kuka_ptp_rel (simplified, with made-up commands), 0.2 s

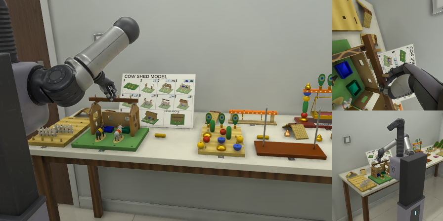R joints 131 33 45 119 -113 -70 77, 494 -129 961, 0 -41 -91, 100 3 -1, 6, tips 13 28 104, 20 48 105, 5 46 105, -8 35 49. Torso joints 750. Base. Camera -638 -608 1296, 93 19 -32, 19 -98 -3

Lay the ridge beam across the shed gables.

PTP_REL {A1 -0.90, A2 0.43, A3 0.49, A4 -0.37, A5 -0.28, A6 0.24, A7 -1.37}
GRIP(0.0)
